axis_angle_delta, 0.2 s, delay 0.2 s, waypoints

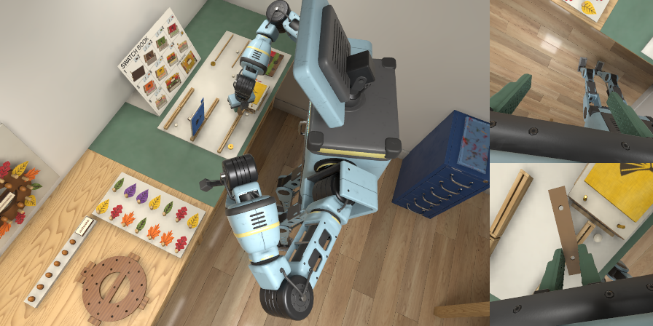R 364 -257 889, 11 -16 -98, -83 -55 -1, 21. L 283 320 1228, -1 0 -100, 0 -100 0, 110. Base. Camera 260 647 2120, 2 -46 -89, -98 -16 6

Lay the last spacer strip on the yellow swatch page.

right position: -6.1 -8.9 1.4; rotation: -0.06 -0.06 1.00 34.4; gripper: 0.0
left position: -0.1 0.0 0.0; rotation: 0.73 -0.69 -0.01 0.5
base: 0.0 0.0 0.0
